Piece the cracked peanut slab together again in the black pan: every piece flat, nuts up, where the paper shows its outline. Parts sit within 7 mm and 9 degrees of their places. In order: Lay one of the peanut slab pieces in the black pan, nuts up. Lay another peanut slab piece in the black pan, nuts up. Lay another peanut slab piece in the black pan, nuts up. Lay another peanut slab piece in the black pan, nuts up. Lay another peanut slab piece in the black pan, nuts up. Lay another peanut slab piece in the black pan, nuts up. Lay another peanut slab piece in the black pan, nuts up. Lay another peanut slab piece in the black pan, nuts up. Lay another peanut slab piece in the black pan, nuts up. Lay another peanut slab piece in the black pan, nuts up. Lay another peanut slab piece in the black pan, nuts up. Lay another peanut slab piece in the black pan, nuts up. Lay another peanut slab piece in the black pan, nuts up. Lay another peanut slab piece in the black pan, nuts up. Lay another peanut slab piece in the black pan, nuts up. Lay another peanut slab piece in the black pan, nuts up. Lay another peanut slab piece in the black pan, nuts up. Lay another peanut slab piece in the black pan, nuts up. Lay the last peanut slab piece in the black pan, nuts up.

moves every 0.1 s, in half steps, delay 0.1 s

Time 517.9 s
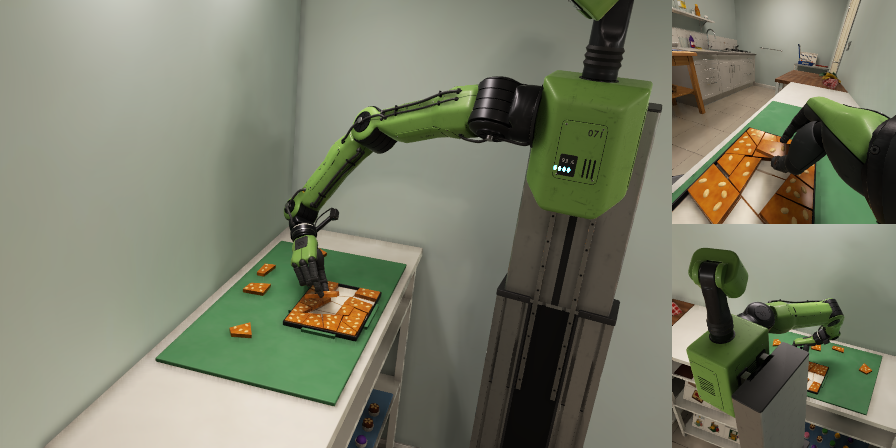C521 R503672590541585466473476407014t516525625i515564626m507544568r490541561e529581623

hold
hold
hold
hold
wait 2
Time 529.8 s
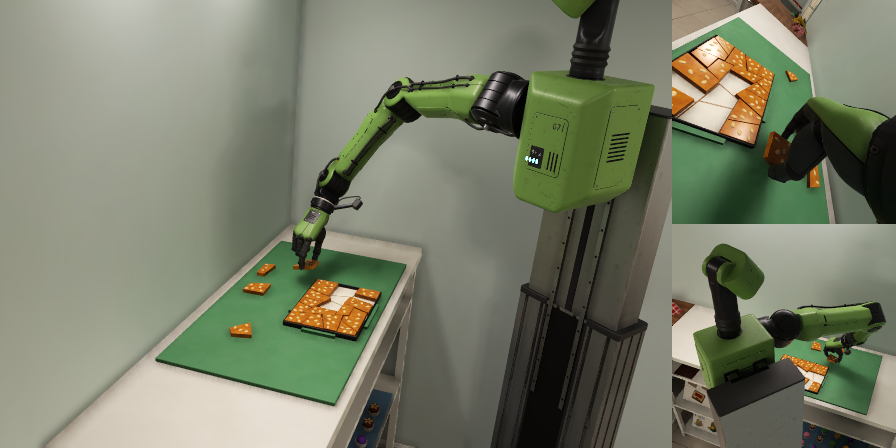C521 R493674633492600503450498414032t515512624i516573626m506543568r490541560e549568658

R525498404504494505500
R535498406505496506500
R541498412503498508500
R549494416503500508500
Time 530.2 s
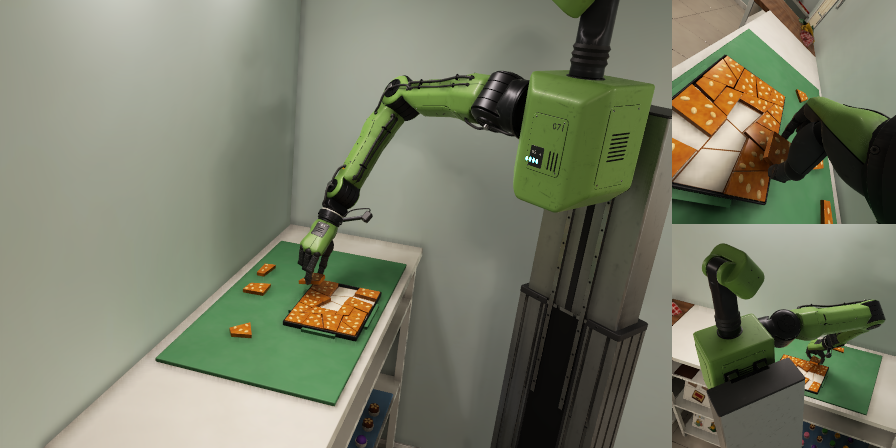C521 R499674612488599506453499412032t515512624i516573626m506543568r490541560e548567658

R554488422506500508500
R552484433506500508500
R533488460
R512496486
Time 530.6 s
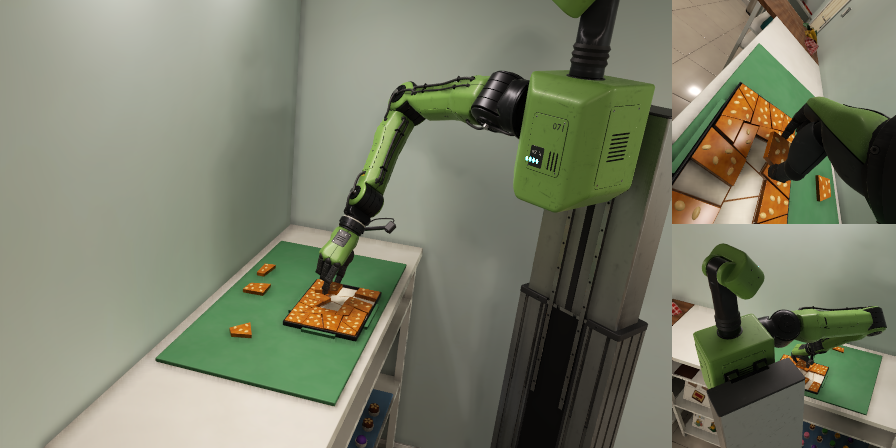C521 R510671597482598509453500412032t515512624i516573626m506543568r490541560e553571659

hold
hold
R500500500
hold
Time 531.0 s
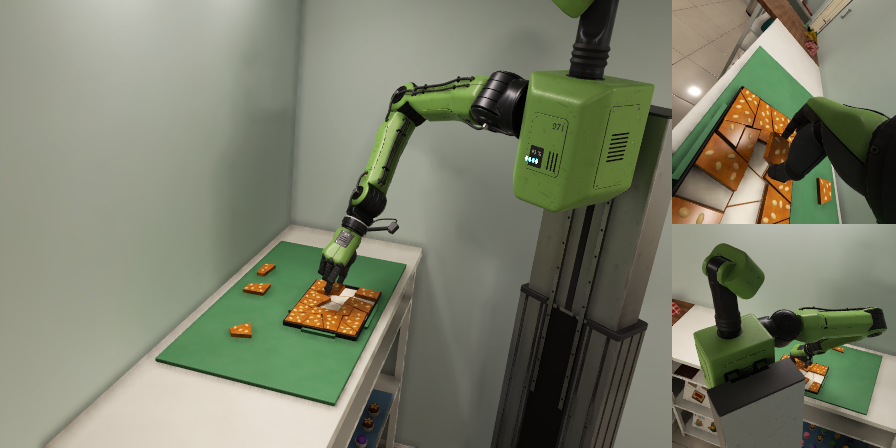C521 R510671597482598509453499412032t515512624i516573626m506543568r490541560e553571659

hold
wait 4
R500500500
hold
hold
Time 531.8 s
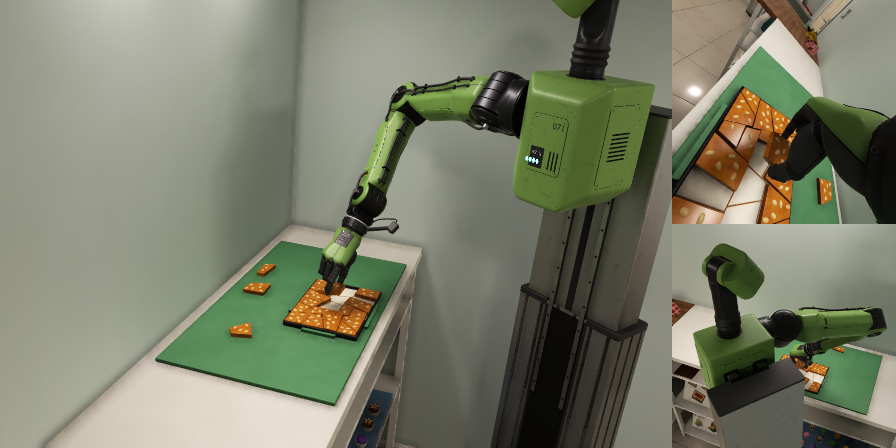C521 R510671597482598509453500412032t515512624i516573626m506543568r490541560e553571659

R501516504493500508500
R502534506486500515500
R506540505486500518500
R506538501490500517500
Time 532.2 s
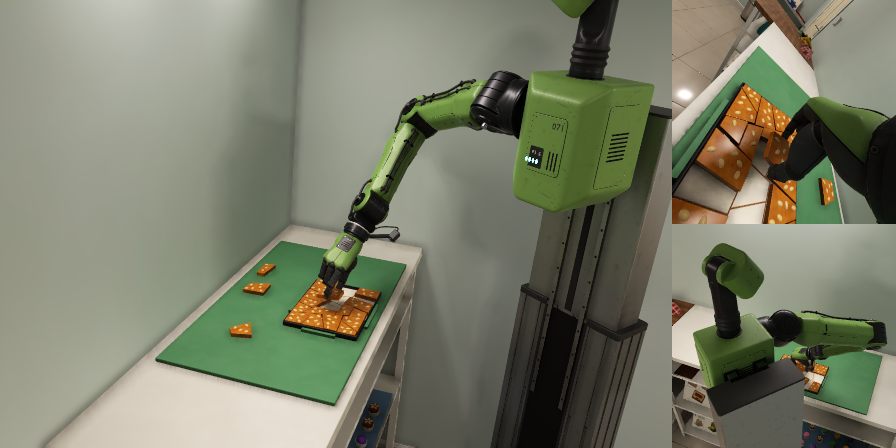C521 R511677597474596502453489412032t515512624i516573626m506543568r490541560e566583661

R503532498495500516500
R500524497498500511500
R499512498
hold
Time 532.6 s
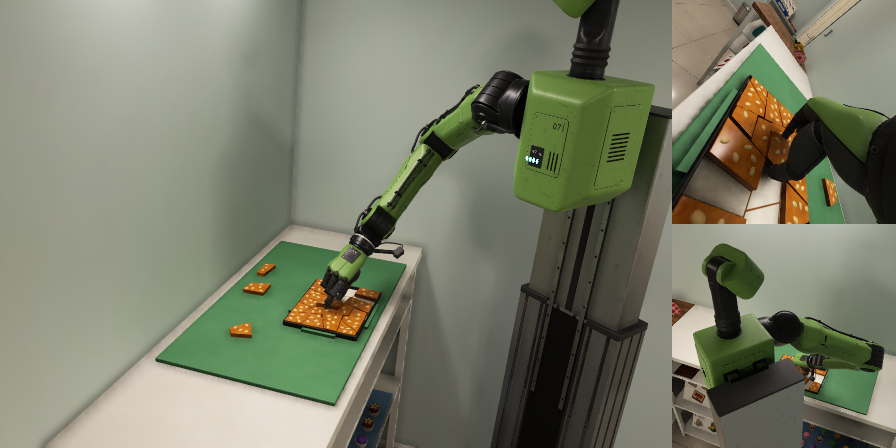C521 R511682597466594500455483412032t514511624i516573626m506543568r490541560e575593659

Rt503507500i500494499m500501499r500500499
hold
Rt502505500i500496499
R500502500t500502500i500499500m500499501
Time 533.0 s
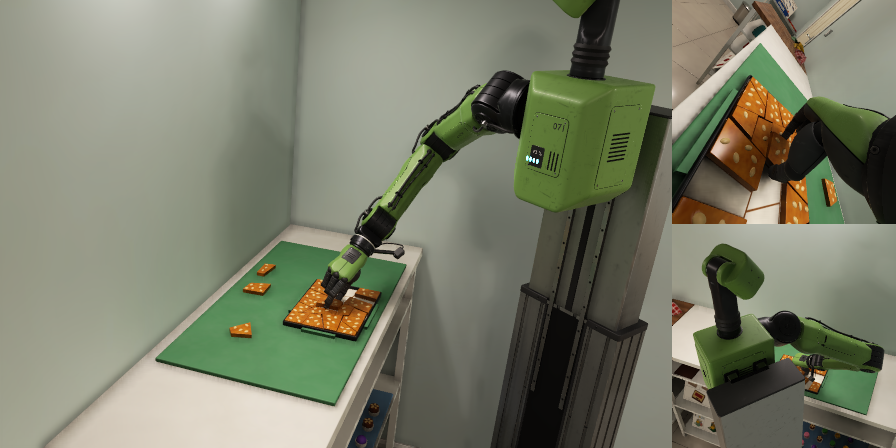C521 R511682597466594500455484412032t515512624i515573625m506544567r490541560e575593659

Rt500499500i501501500r500500501
Rt500497500i501502500
R498498501t500496500i500503500
R497484502498498491500t500494500i500504500
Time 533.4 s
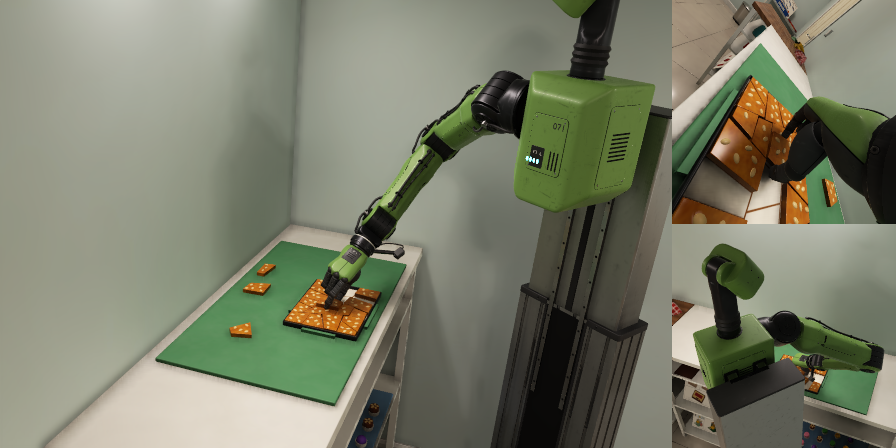C521 R511682597466594500455484412035t514510624i516576626m506543568r490541560e575593659

R497468502497496482500i500508500m500500503r500499502
R496464501496496478500t501500500i500507500m500500504r500499504
R494466499496496475500t501503500m500500505r500499504
R496472498492494473500t501504500r500500503
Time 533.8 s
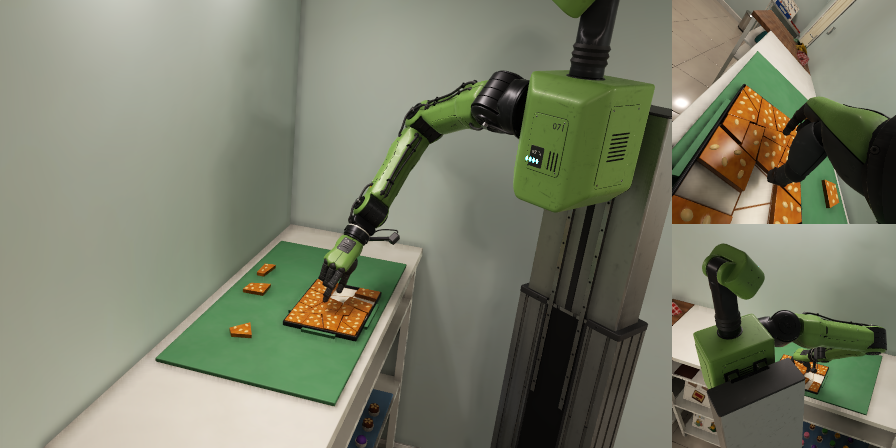C521 R510675597480598497455488412041t515507624i516583626m506543572r490540564e560578661

R497476500488492474500i499500500r500500502
R498486501492496483500
hold
hold
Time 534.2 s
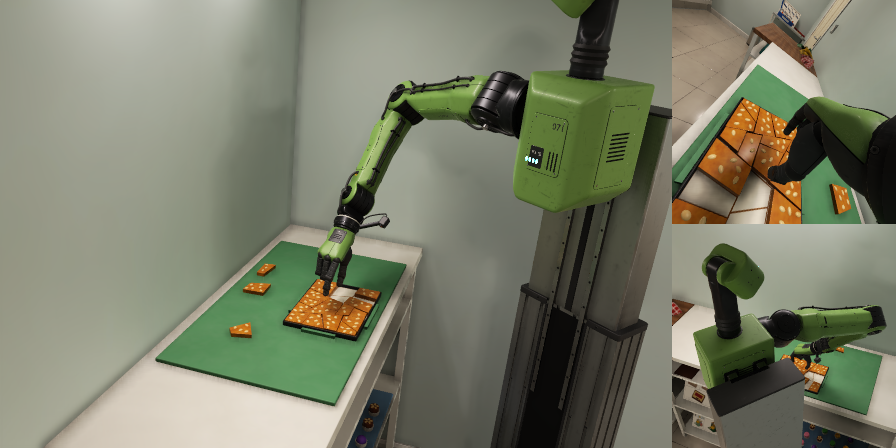C521 R510672597493599491456489411039t515510624i515584626m506543574r490540566e551570659

hold
hold
Rm500500501
hold
hold
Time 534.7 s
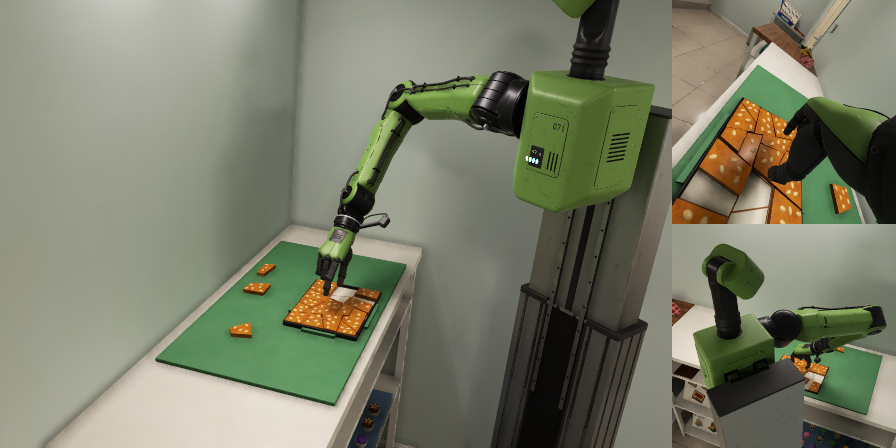C521 R510672597493599491456489411038t515510624i515584626m506543575r490540566e551570659

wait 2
B500500501
B500500509
B500500524
B500500541
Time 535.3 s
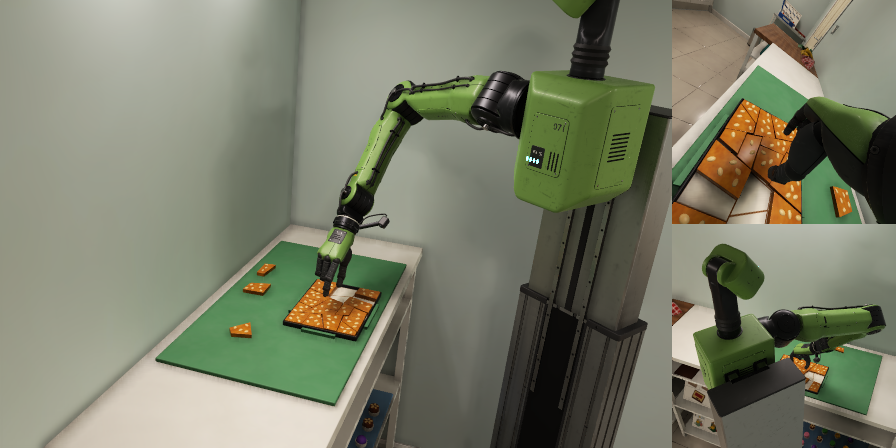C521 R509672594493599491459489409038t515510624i515583626m506543575r490540566e549570657

R499498496 B500500555
B500500564
B500500567
B500500564
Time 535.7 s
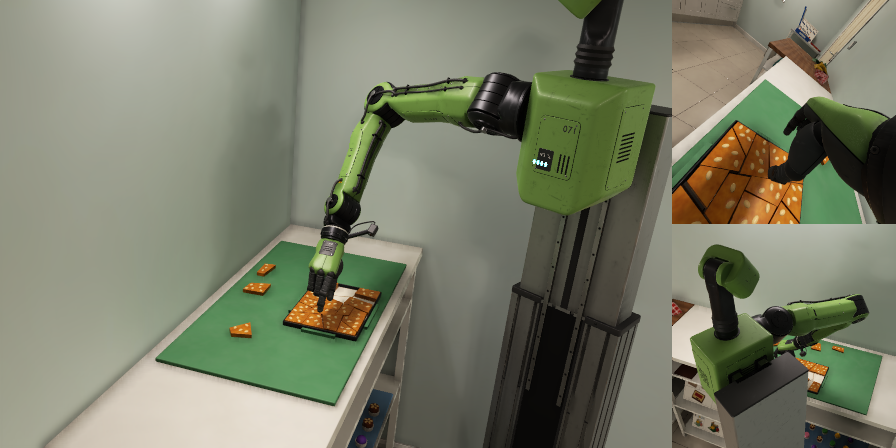C521 R505672571495599490476489404038t515510624i515583626m506543575r490540566e532570640

B500500558
B500500546
B500500531
R501500502 B500500513
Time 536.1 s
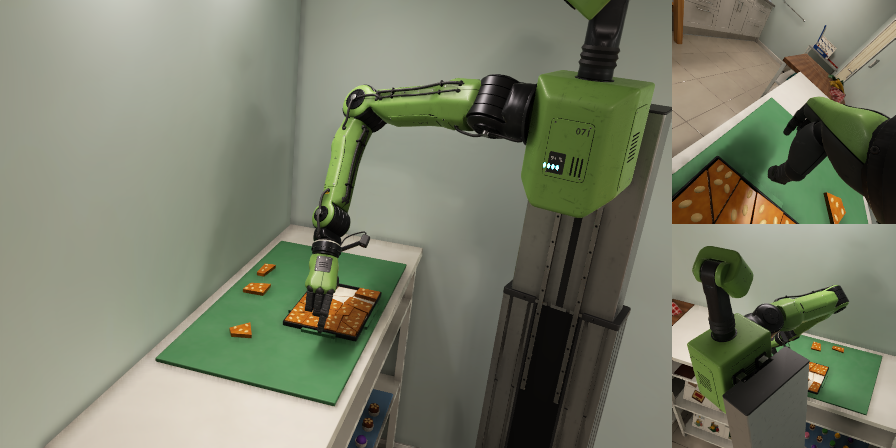C521 R505672554496599490489489401038t515510624i515583626m506543575r490540566e523570628

hold
R501500504
hold
hold
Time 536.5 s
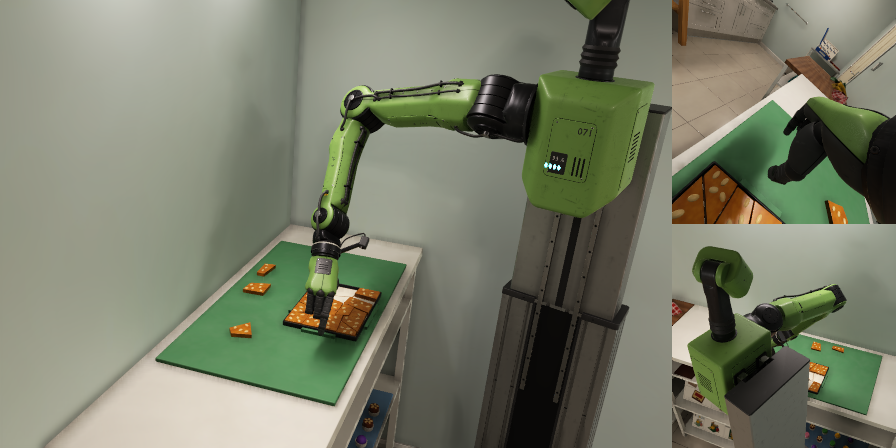C521 R505672553496599489491489401038t515510624i515583626m506543575r490540566e521570625

R499500498
hold
hold
R467506529502498499500t500496500i500504500
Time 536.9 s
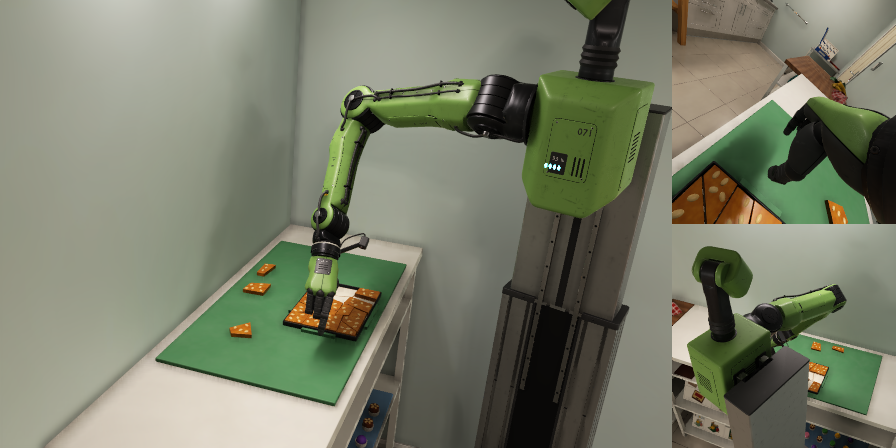C521 R505672553496599489490489401038t515510624i515583626m506543575r490540566e522570626

R436512558502496499500t500491500i500508500
R424510574502496499500t500492500
R429504577504496499500
R434500582504498501500
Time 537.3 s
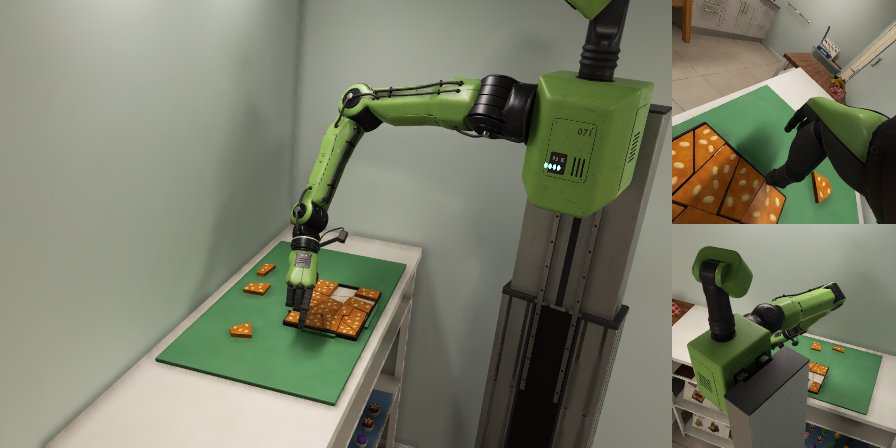C521 R490674568497600491493491401050t515502624i515591626m506543575r490540566e520568624

R442500586503500503500
R451500589504504505500
R457502594504506505500
R460502597502506508500
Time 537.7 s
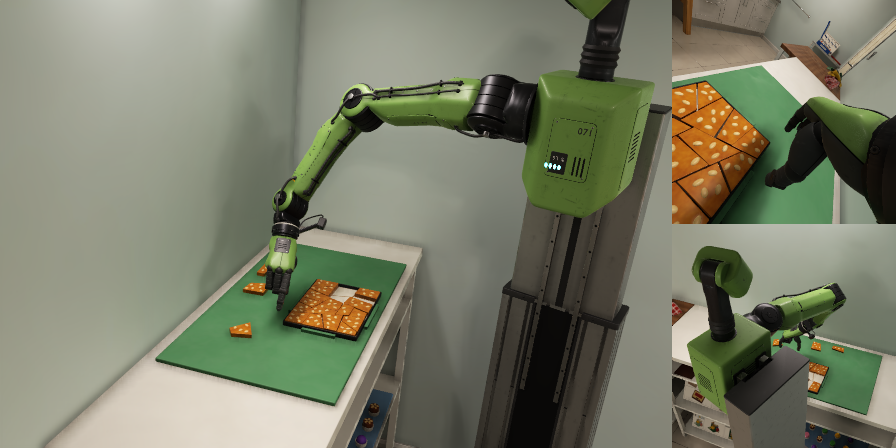C521 R480673585495600493492493401051t515502624i515591626m506543575r490540566e521569625

R462500597503508512500
R468500597504510513500
R473500600504510513500
R477502600505510515500
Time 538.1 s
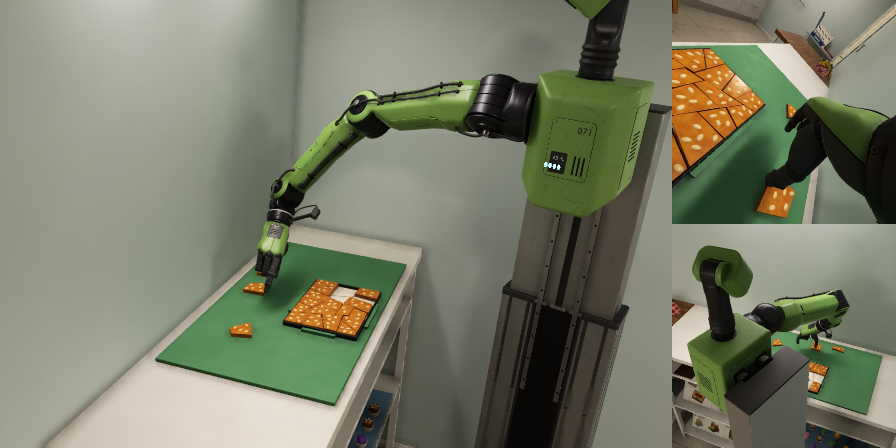C521 R471673609485599496486494401051t515502624i515591626m506543575r490540566e527575629

R477502600505512517500
R482504601506514519500
R486504600508514521500
R491504603509516522500
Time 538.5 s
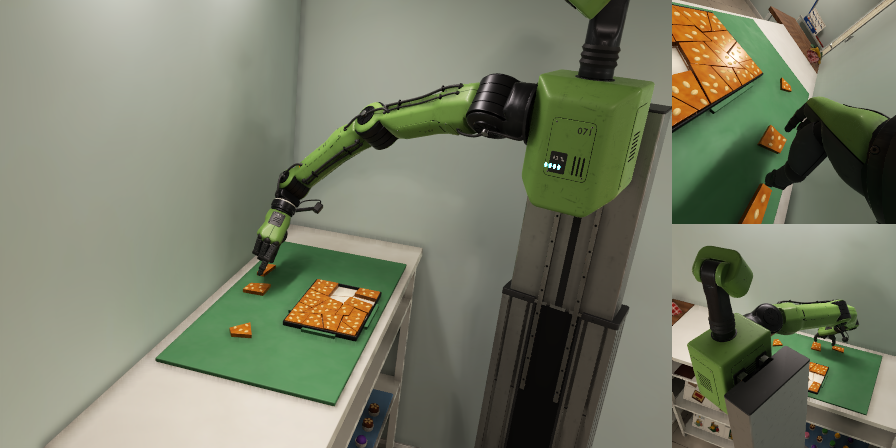C521 R467674631471596502477495403051t515502624i515591626m506543575r490540566e532582631

R495504595510516520500
R500504558508510512500
R500502521
hold
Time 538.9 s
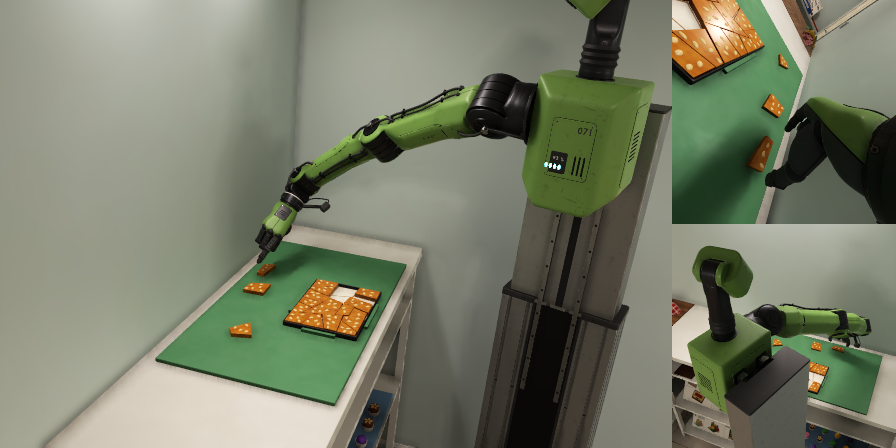C521 R466674645462592509470497405051t515502624i515591626m506543575r490540566e535588630

R498500499
hold
hold
hold
hold
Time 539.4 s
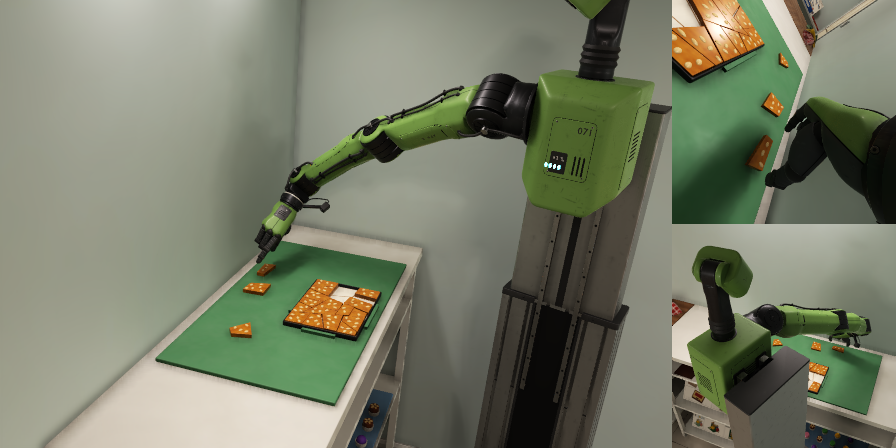C521 R466674645462592509470497405051t515502624i515591626m506543575r490540566e535588630

hold
R500528500503504510500
R502554499508506519500t500503500i500498500
R504554499509506518500t500506500i501497500m500500499r500500499
R501538498508504512500t500502500i500498500m500501500r499500500
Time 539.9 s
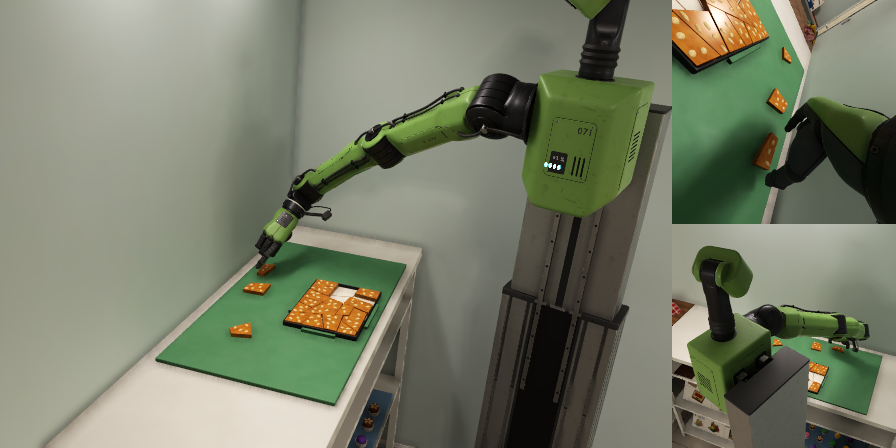C521 R466681645455588514467498406049t515503624i515590626m506543575r490540566e538595628

R501520498r500500501
R502506499501500502500r500500501
hold
Rt501504501i500497500
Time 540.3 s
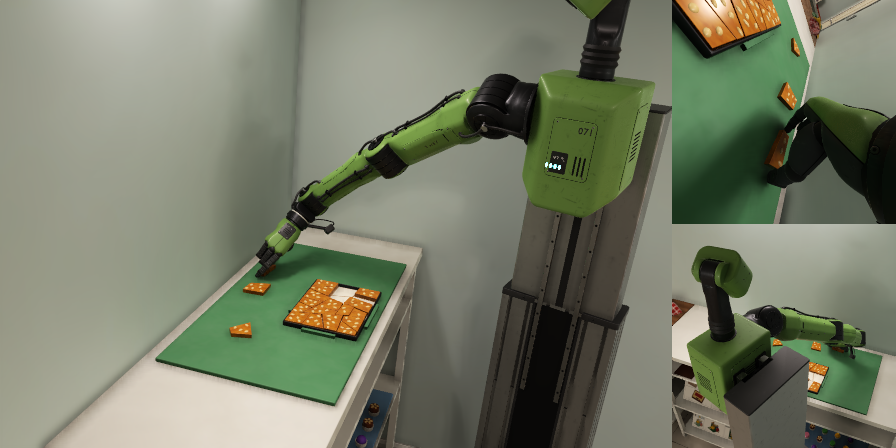C521 R466685644452586516466499406047t514505624i515589626m506544575r490540566e538597627

Rt501505500i500496500
hold
Ri500496500
Rt501505500i500496500
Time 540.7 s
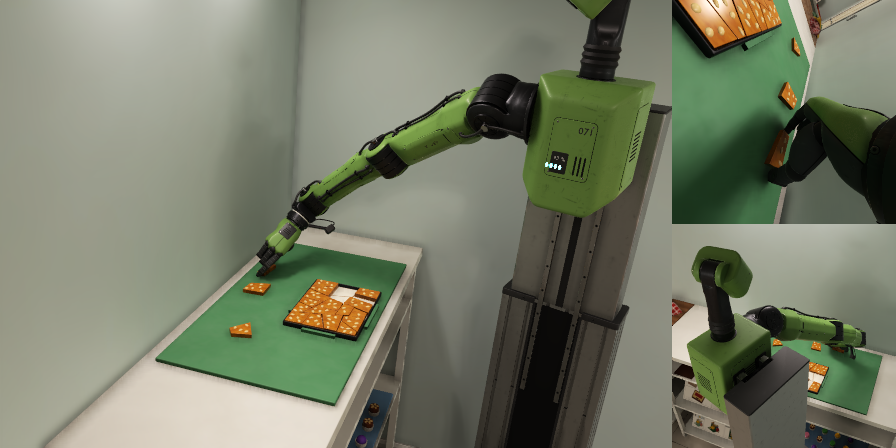C521 R466685645452586517466499406043t514507624i515586626m506544575r490540566e539597627

hold
R499502498t501505500i500496500
Ri501496500
Rt502502500i501499500
Rt502505500i501496500m500499497r500500498
R499498498r500500497
R498480499496498493500t502506500i501495500m500500497r500500497
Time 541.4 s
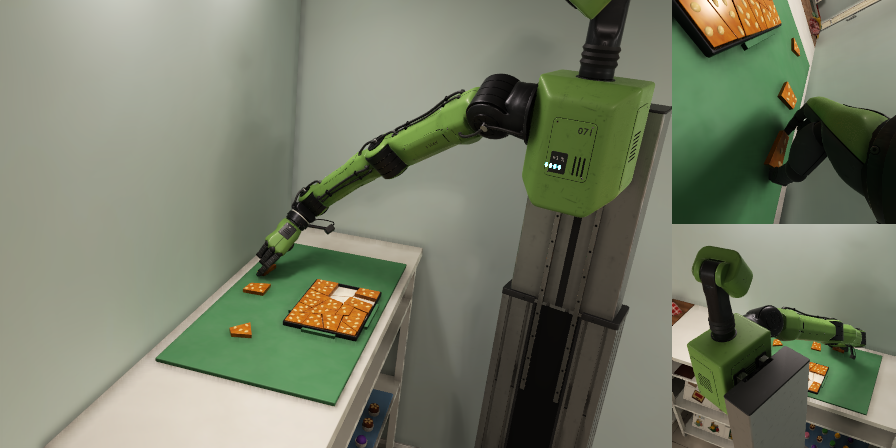C521 R466684645452586517466499406040t514509624i515583625m506544573r490540565e538597627

R498460501492496486500m500500497r500500497
R498450501491494484500
R500452500491494484500t499505500i500494500m500500497r500501498
R500470500
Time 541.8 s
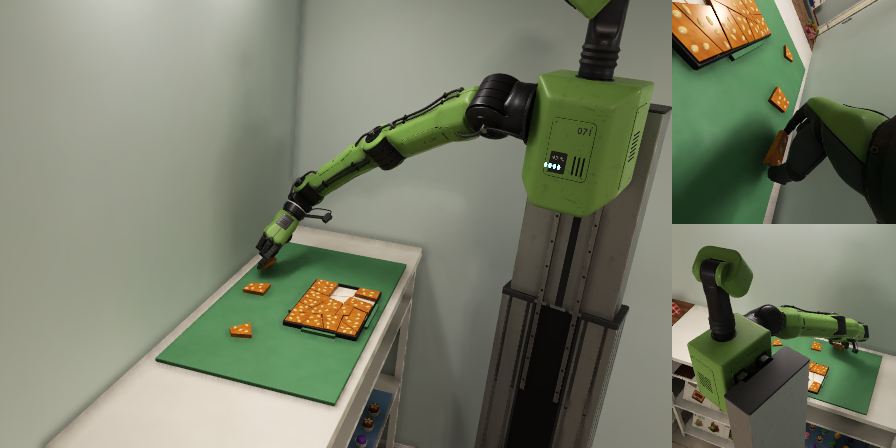C521 R466678645458590511469497405038t515510624i515583626m506543570r490540562e536591629

hold
Ri500495500m500500499r500501499
hold
B500500499
B500500489
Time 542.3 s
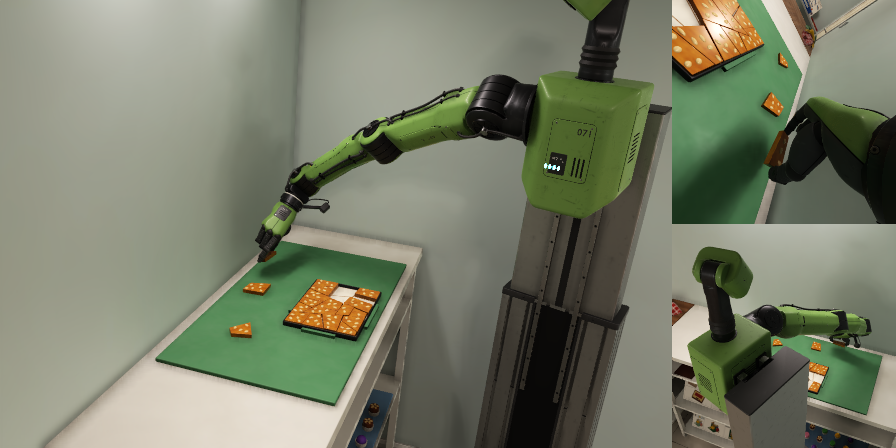C521 R466674645462592509470496405038t514510624i515582626m506544567r490542560e535589630

B500500473
B500500461
R503498503 B500500462
B500500475
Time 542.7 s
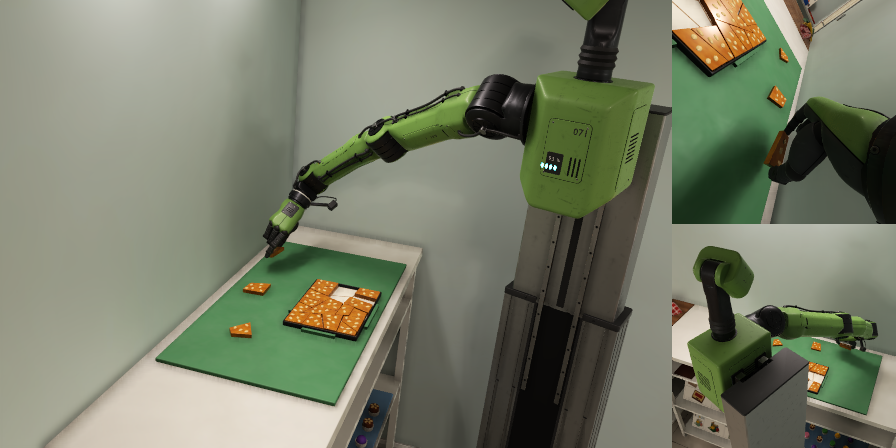C521 R473674658463592512462497408038t514510624i515582626m506544567r490542560e542589639

hold
R497498493
hold
hold
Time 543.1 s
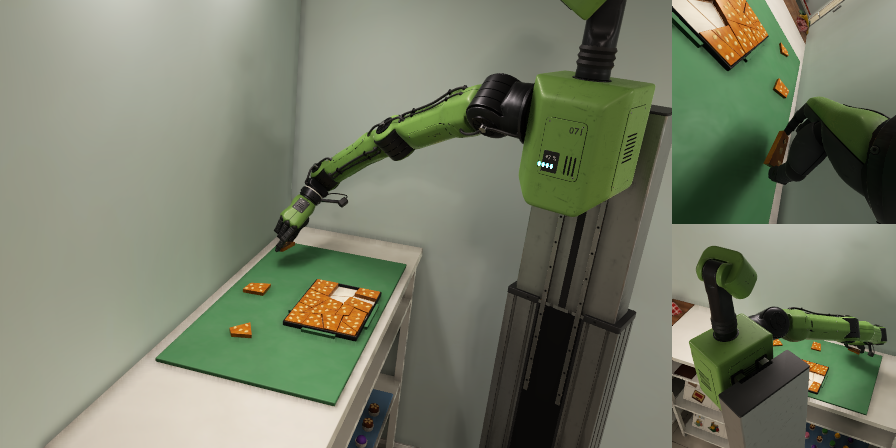C521 R476674662463592513459496409038t514510624i515582626m506544567r490542560e543589640

hold
R504496535513508495500
R504494568527516491500
R506492578531520491500
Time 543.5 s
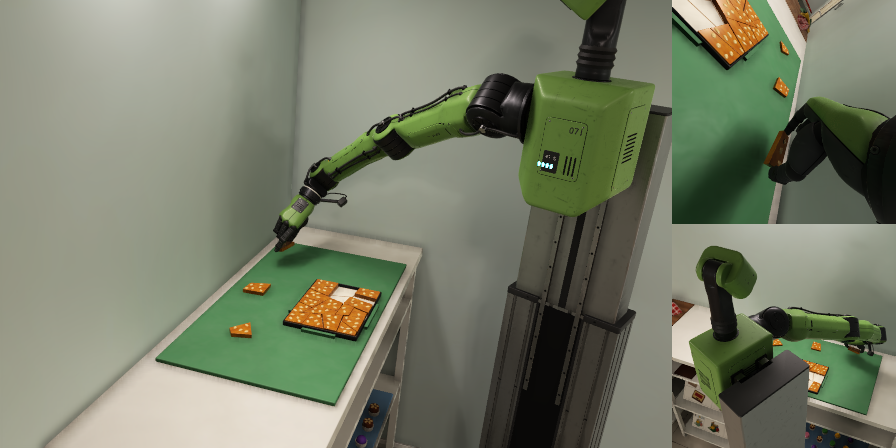C521 R476674668466592520456504410038t514510624i515582626m506544567r490542560e543586641

R508492577531520491500
R513492577532520493500
R514492574533522495500
R516496569533522497500
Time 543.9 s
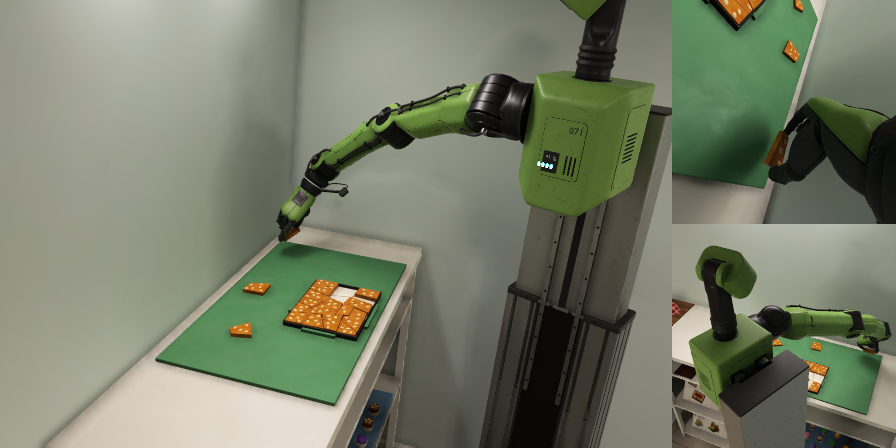C521 R479672685477586545444526422038t514510624i515582626m506544567r490542560e543580644

R518498564532522499500
R518498559531524502500
R520496552530524505500
R517498541529524507500
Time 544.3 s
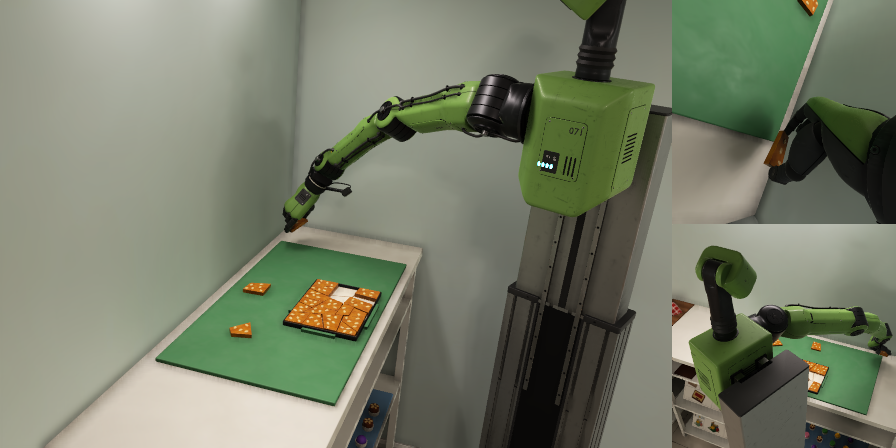C521 R483671700487572568431543441038t514510624i515582626m506544567r490542560e545577646

R514502529528524510500
R511502517525522513500
R510500509525522513500
R508498494523522514500
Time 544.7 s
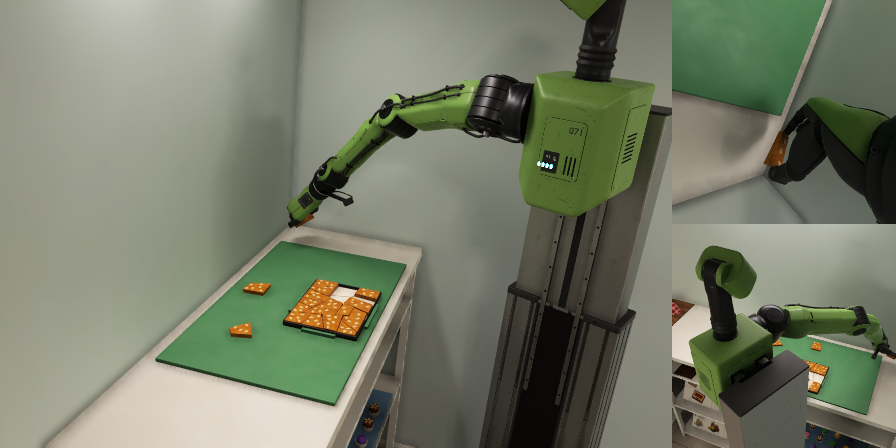C521 R486671706495557582419546463038t514510624i515582626m506544567r490542560e546577647

R507500480520520516500
R505500465516518517500
R505498455514518518500
R506496443512516519500
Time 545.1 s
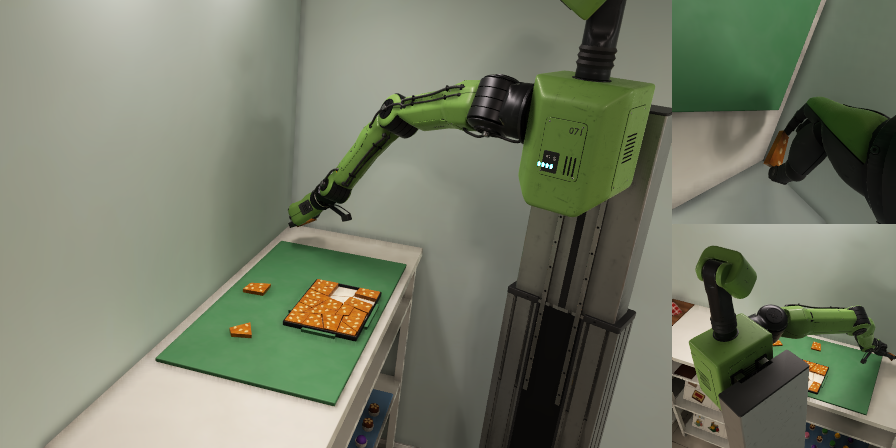C521 R488670701501545589410539482038t514510624i515582626m506544567r490542560e545576646

R510496435510516520500
R517498426508516518500
R524500416504518520500
R531502409500518520500
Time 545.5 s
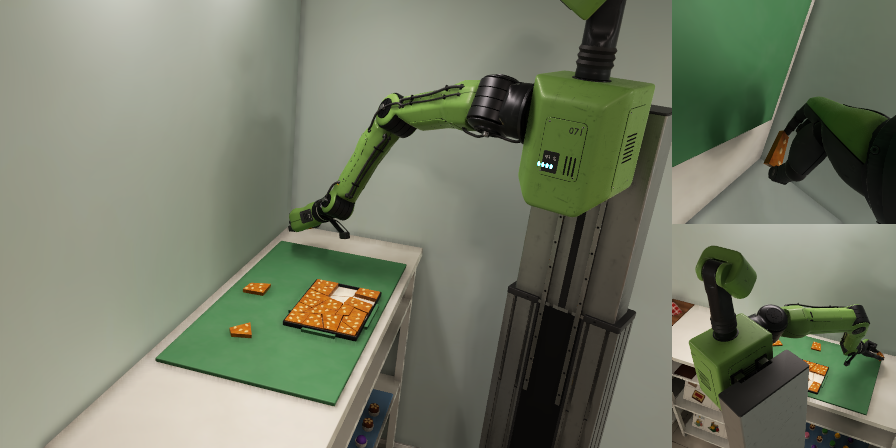C521 R491670686506540592404527495038t514510624i515582626m506544567r490542560e544577646

R537502402495518519500
R541502402493518518500
R543502402490520517500
R546502403487520516500
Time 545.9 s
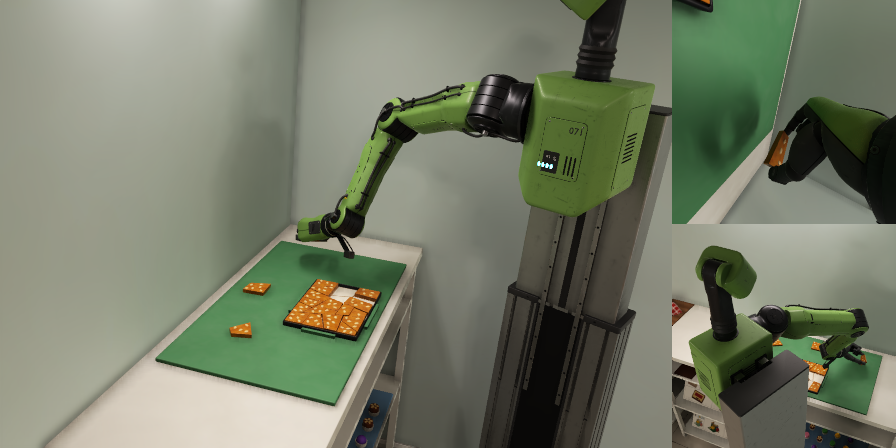C521 R499670665512545588401512508038t514510624i515582626m506544567r490542560e547581646

R549502404485520515500
R549502406481518512500
R549504406479520511500
R552504407478522509500
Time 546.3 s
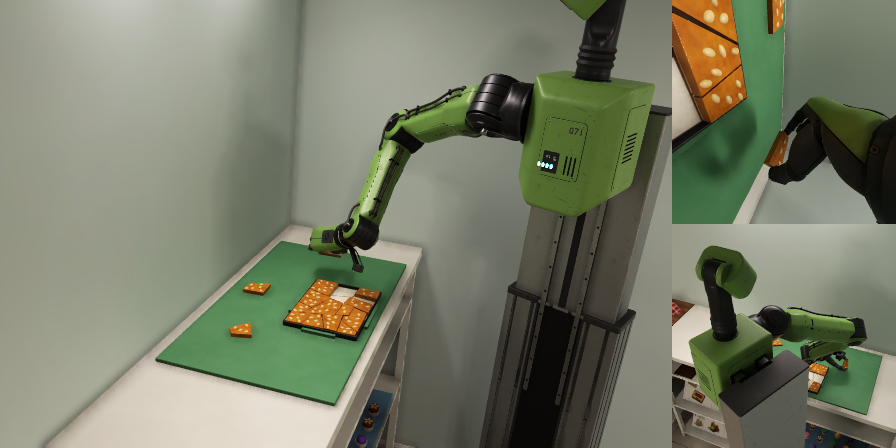C521 R510671644519558579402503521038t514510624i515582626m506544567r490542560e552589645

R552504407476522510500
R552504407475522508500
R552502407474522506500
R551500405472522505500
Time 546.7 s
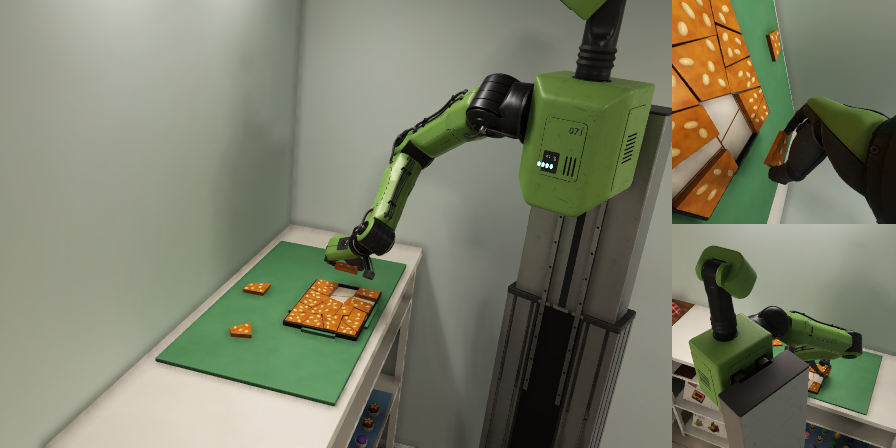C521 R521672623526573564407502536038t514510624i515582626m506544567r490542560e560600641

R546498413474522505500
R530498446484514502500
R511500480
R501502497
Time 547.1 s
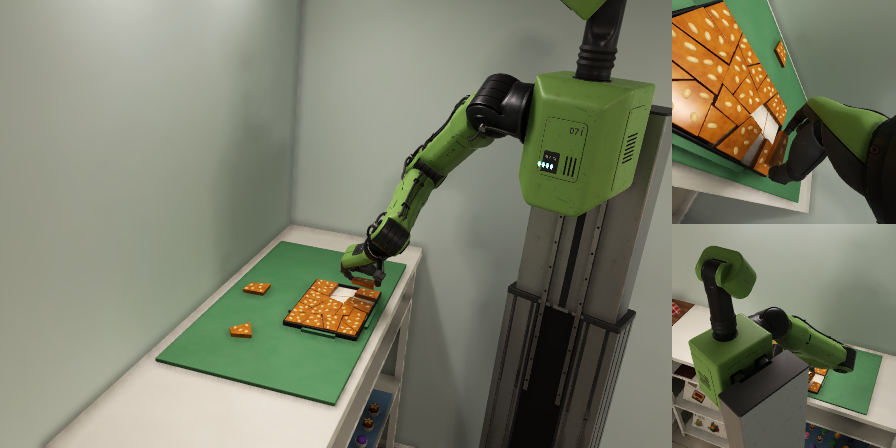C521 R529672608530582549412505547038t514510624i515582626m506544567r490542560e565607638

hold
hold
hold
hold
